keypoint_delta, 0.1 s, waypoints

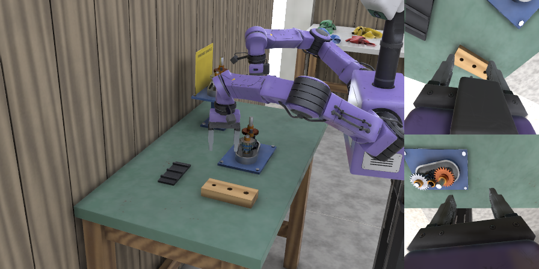R 227 595 1684, 10 99 -3, 21 0 98, 70. L 83 664 1357, 0 100 0, 100 0 -2, 70. Base. Camera 807, 1 42 91, 100 -2 0

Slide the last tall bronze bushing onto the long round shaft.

R526505562483501506483500506 L500500501 B500500500
